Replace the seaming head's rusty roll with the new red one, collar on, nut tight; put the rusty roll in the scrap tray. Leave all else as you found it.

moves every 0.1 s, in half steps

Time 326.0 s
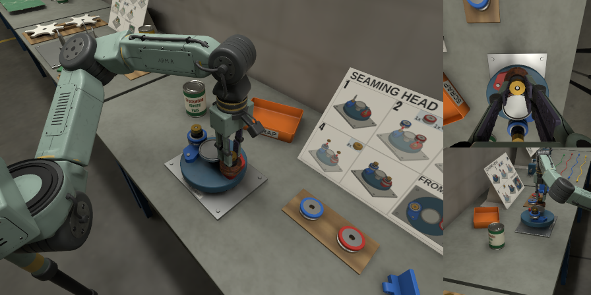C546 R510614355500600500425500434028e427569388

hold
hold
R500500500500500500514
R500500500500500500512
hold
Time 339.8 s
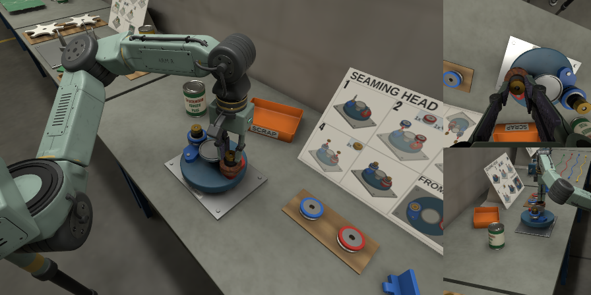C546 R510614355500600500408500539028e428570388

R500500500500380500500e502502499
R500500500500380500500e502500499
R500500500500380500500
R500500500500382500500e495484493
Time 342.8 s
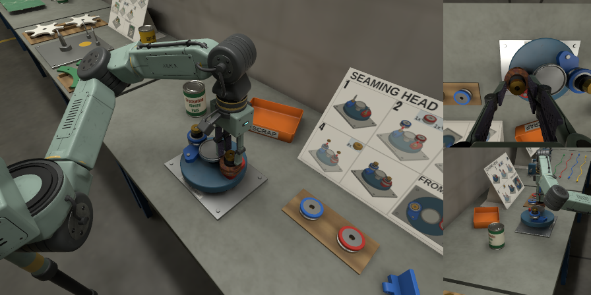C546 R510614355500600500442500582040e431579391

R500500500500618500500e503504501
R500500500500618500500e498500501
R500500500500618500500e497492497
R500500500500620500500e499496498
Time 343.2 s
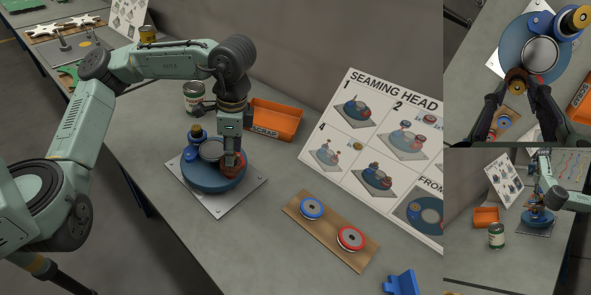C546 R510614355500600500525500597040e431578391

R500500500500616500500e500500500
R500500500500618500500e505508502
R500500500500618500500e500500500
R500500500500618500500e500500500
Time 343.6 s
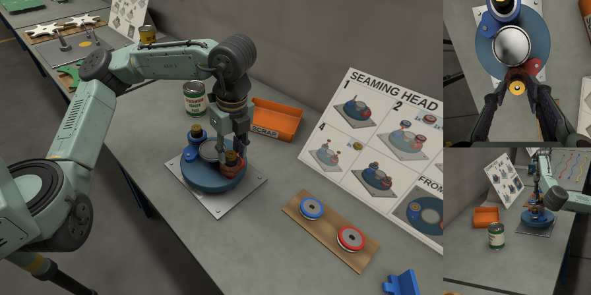C546 R510614355500600500590500544040e432579392

R500500500500618500500e500500500
R500500500500620500500e497494499
R500500500500620500500e500498500
R500500500500620500500e500500500
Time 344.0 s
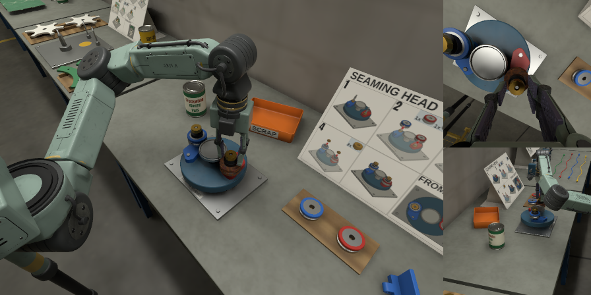C546 R510614355500600500592500461040e431578391

R500500500500620500500e500502500
R500500500500618500500e501504502
R500500500500618500500e498500501
R500500500500618500500e503508503
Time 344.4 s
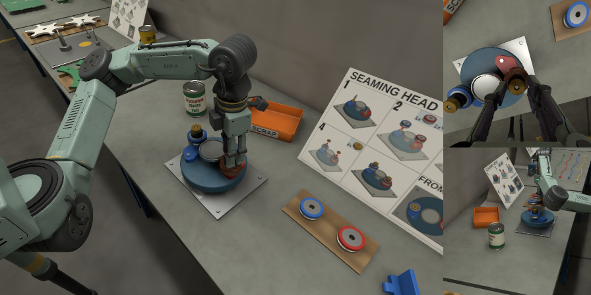C546 R510614355500600500529500404040e432579392

R500500500500592500480
R500500500500546500500
hold
hold
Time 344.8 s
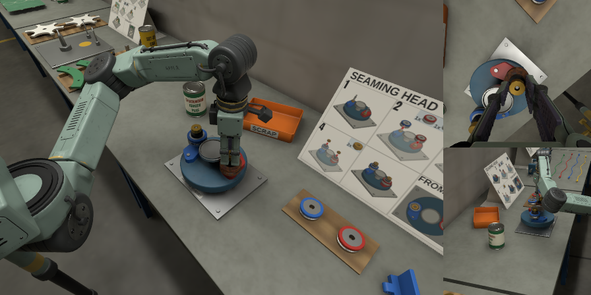C546 R510614355500600500488500401029e433582392

hold
hold
hold
hold
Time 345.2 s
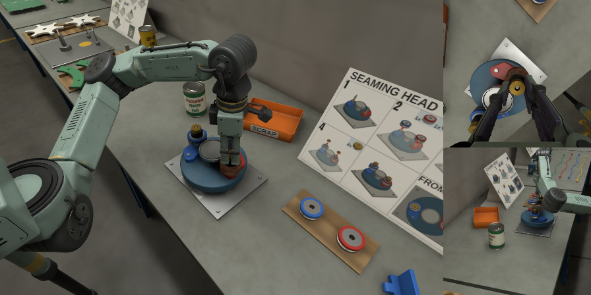C546 R510614355500600500488500401028e433582392

R499500498500474500490e492484495
R499500498500428500500e483464489
R499498498500396500500e476450483
R499498498500384500500e475444480
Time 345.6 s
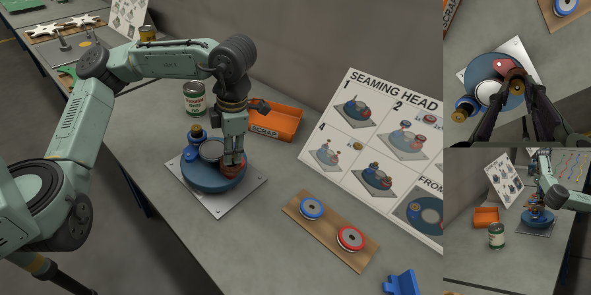C546 R510614355500600500530500405028e430576391

R499498498500380500500e483460485
R499498498500380500500e490476491
R500498500500380500500e497492497
R500498500500382500500e499498498
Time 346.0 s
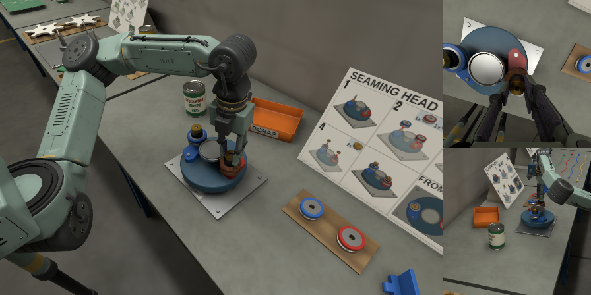C546 R510614355500600500588500452028e428570388

R500498500500382500500e499498498
R502496499500382500500e501504502
R502496499500380500500e503506503
R500496500500380500500e499496498
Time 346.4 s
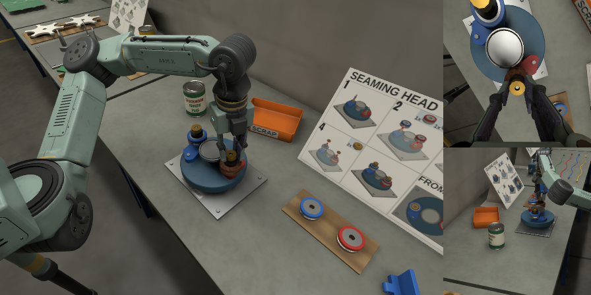C546 R510614355500600500589500546028e428571388

R500496500500380500500e499494498
R500496500500380500500e499496498
R500496500500382500500e501496497
R500494500500380500500e504502500
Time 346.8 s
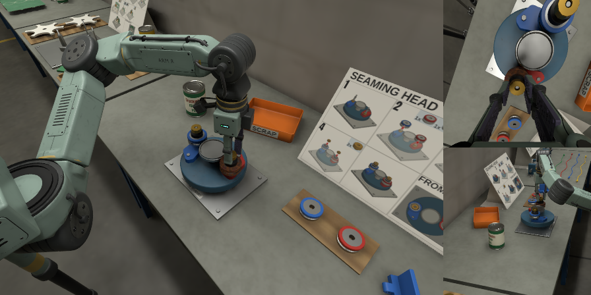C546 R510614355500600500534500594028e427570388

R500494500500380500500e505506502
R500494500500380500500e501494497
R500494500500382500500e500494496
R500494500500382500500e501496497
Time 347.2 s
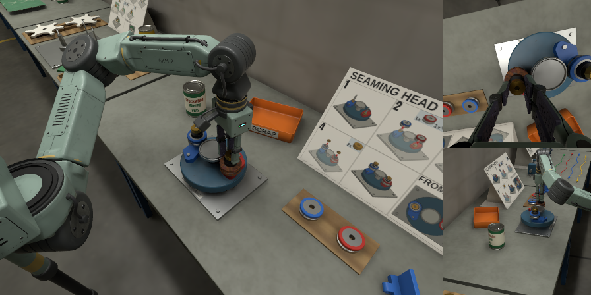C546 R510614355500600500440500580028e427570388

R500494500500382500500e501496497
R500492500500382500500e504500500
R500492500500380500500e504502500
R500492500500380500500e503494497
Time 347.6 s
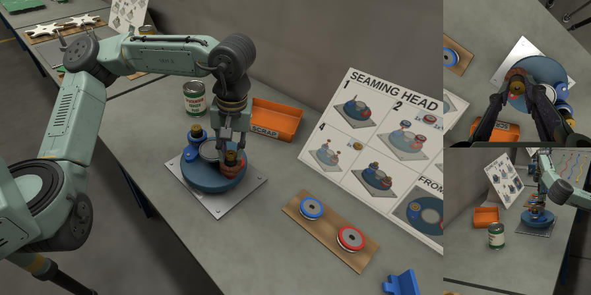C546 R510614355500600500400500508028e428571388

R499492498500380500500e498488494
R499492498500380500500e496480491
R499492498500408500500e493476488
R499492498500454500500
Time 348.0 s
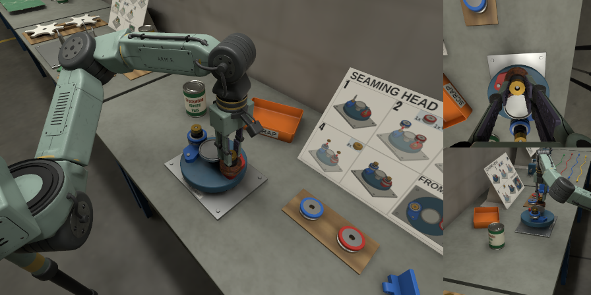C546 R510614355500600500425500434028e427567387

hold
hold
R500500500500500500500
hold
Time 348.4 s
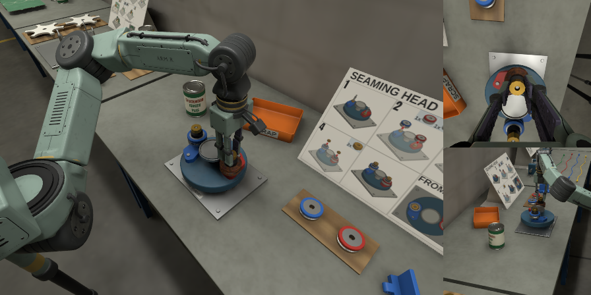C546 R510614355500600500430500429028e426567387

hold
hold
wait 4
R500500500500500500514
R500500500500500500512
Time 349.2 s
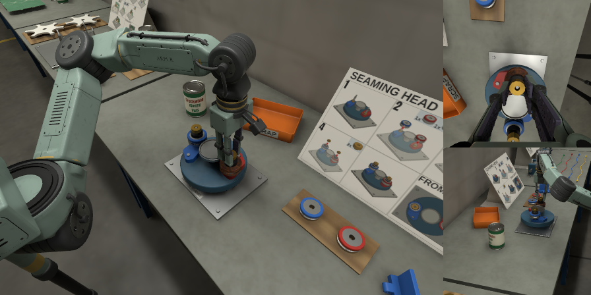C546 R510614355500600500430500429031e426567387

hold
hold
hold
R500498500500530500500
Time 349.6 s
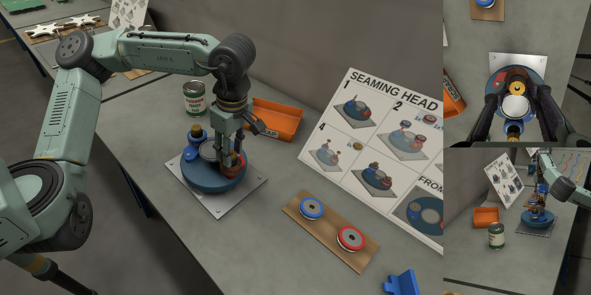C546 R510614355500600500430500429040e426567387

R499494498500578500500
R499494498500610500500e523548521
R502498499500616500500
R502500499501618502500e523540515
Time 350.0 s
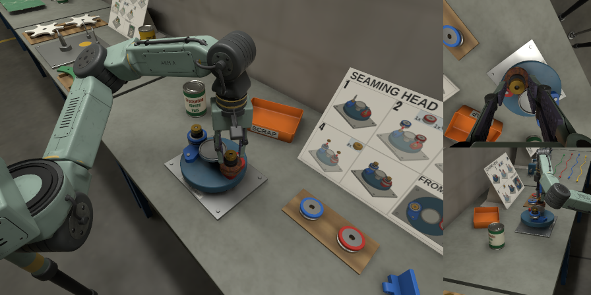C546 R510613355501600500400501501040e430576391

R500502500501618502500e511520506
R500502500500618500500e497496499
R500500500500620500500e498502501
R500500500500618500500e500500500
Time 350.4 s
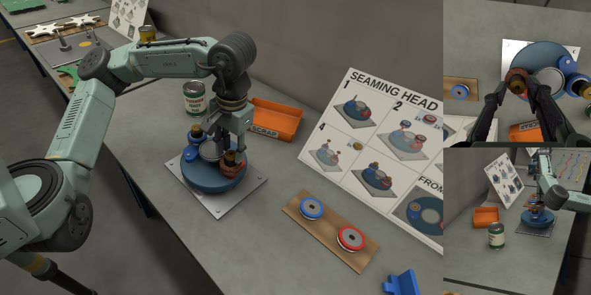C546 R510613355500600500436500577040e432578391

R500502500500620500500e497494497
R500500500500618500500e500500500
R500500500500620500500e500500500
R500500500500620500500e501504502
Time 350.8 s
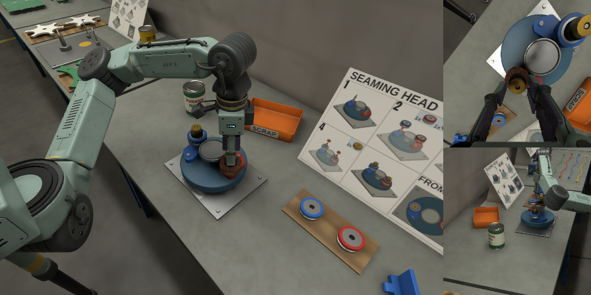C546 R510613355500600500505500600040e432578391

R500502500500620500500e500502500
R500500500500620500500e497496499
R500500500500618500500e500498500
R500500500500620500500e500498500
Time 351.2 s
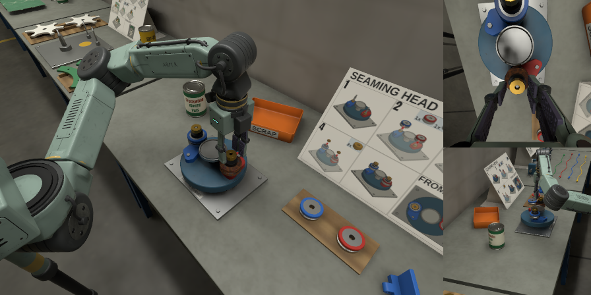C546 R510613355500600500585500552040e431578391

R500502500500618500500e500502500
R500500500500618500500e500502500
R500500500500620500500e497496499
R500500500500618500500e500498500
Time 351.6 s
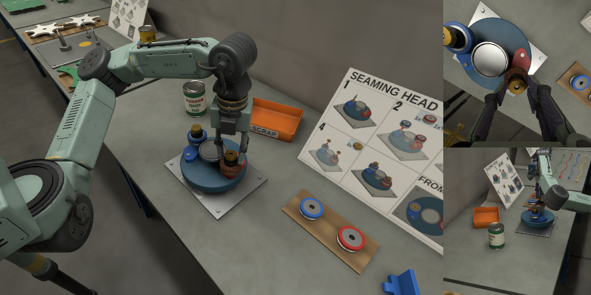C546 R510613355500600500598500479040e432578391

R500502500500618500500e501502502
R500502500500620500500e498500501
R500500500500618500500e498500501
R500500500500618500500e497498499
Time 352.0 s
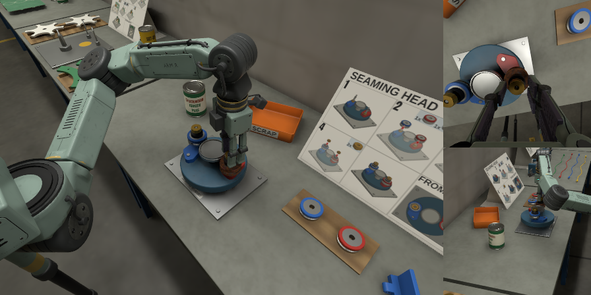C546 R510614355500600500547500412040e432578391

R500500500500616500480e506514504
R500500500500588500500
R500500500500542500500
hold
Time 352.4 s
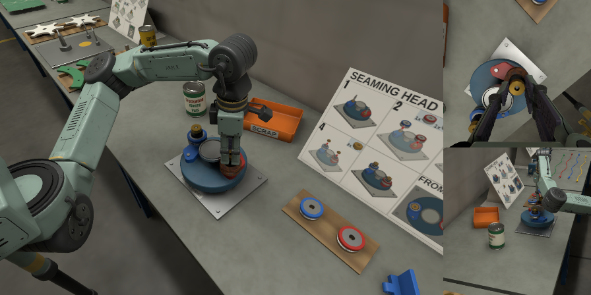C546 R510614355500600500488500401029e433582392

R499500498500500500500
hold
hold
hold
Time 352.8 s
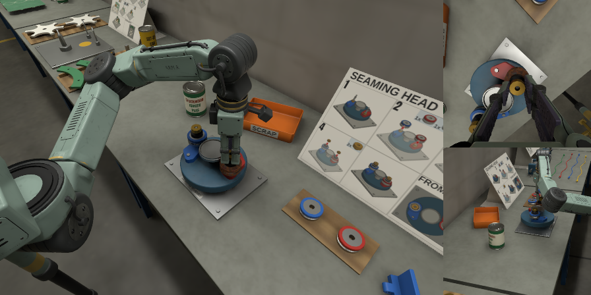C546 R510614355500600500488500401028e433582392

hold
R499500498500470500500e492486497
R499500498500424500500e481464490
R499500498500390500500e475448484
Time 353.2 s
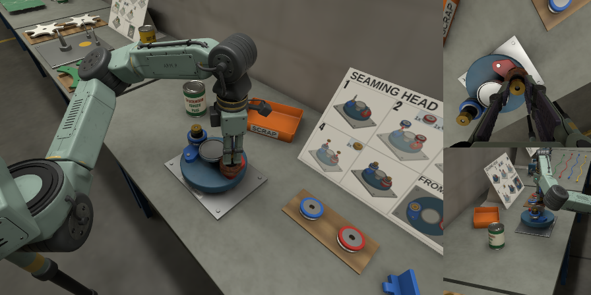C546 R510614355500600500523500403028e432579391

R499498498500380500500e475444480
R499498498500380500490e483464485
R501498497500380500500
R501498497500380500500e497490497
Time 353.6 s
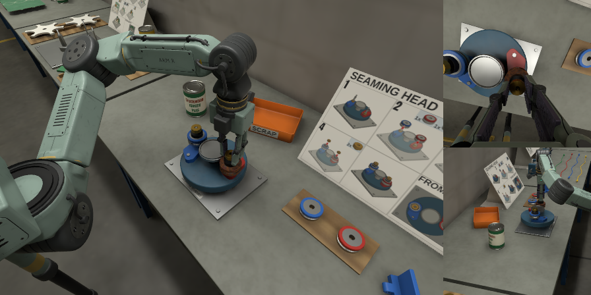C546 R510614355499600500584500445028e428570388

R501498497499380498500e501502502
R501498497500382500500e500500500
R501496497500382500500e502502499
R501496497500380500500e503506503
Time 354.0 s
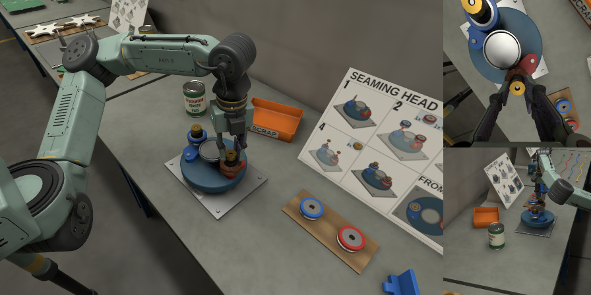C546 R510614355500600500592500538028e428570388

R501496497500378500500e499496498
R501496497500382500500e499496498
R502496499500380500500e500498500
R502496499500378500500e500498500
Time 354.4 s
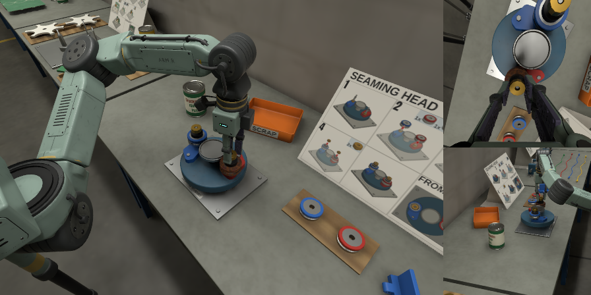C546 R510614355500600500541500591028e428570388

R502496499502380499500e502500499
R502494499502380499500e503504501
R500494500500382500500e497492497
R500494500500382500500e499494498
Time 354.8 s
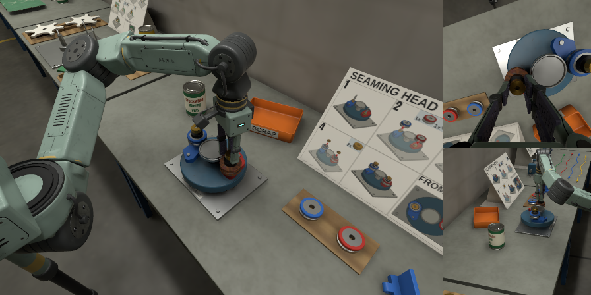C546 R510613355500600500447500585028e428570388

R500494500502380499500e502498499
R500494500500382500500e501496497
R500494500500380500500e502498499
R499492498500380500500e504502500
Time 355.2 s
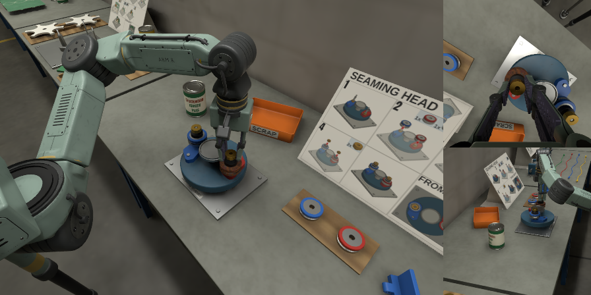C546 R510613355500600500401500515028e428570388

R499494498500382500500e499494496
R500500500500382500500e499496498
R500500500500380500500
R500500500500410500500
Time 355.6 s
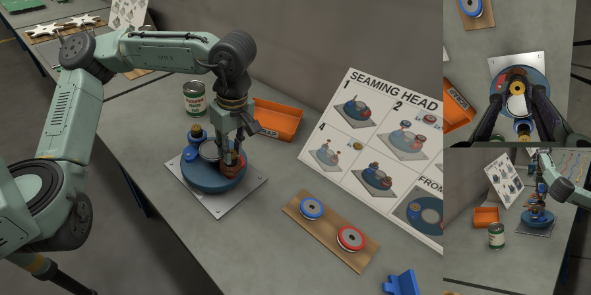C546 R510612355500600500417500444028e427568387

R497500499500456500500
hold
hold
R500496500
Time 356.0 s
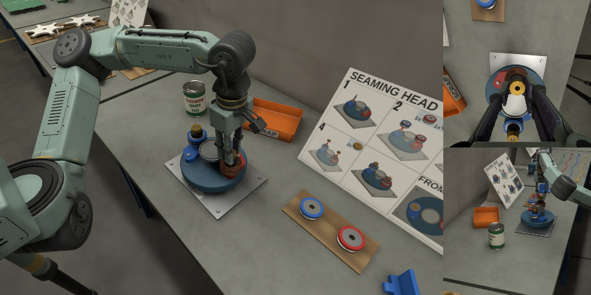C546 R510612355500600500430500429028e426565386

R500484500
R501470497500504500500
R505456492500514500500
R512452482501526502500
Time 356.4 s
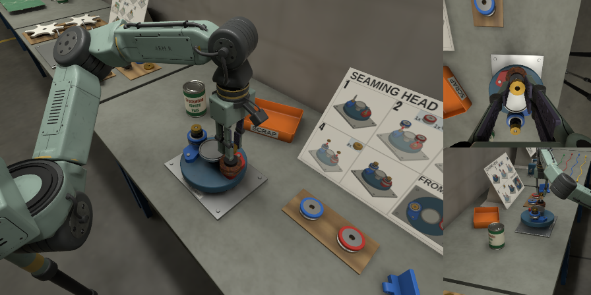C546 R511605354500600500425500434028e427564385

R523468465501540502500
R536492449500554500500
R546524437500568500500
R552552428500580500500
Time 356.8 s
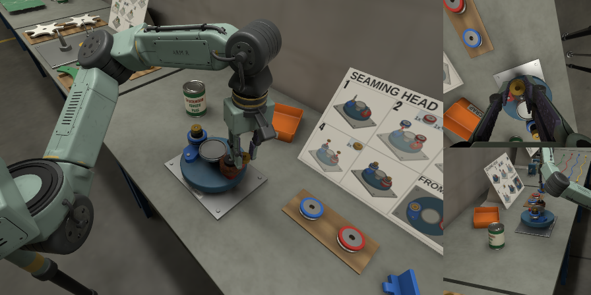C546 R519606343499600500404499471028e440566385

R549574432499586498500
R543586438499588498500e572558502
R535598448499590498500
R529600459499588498500
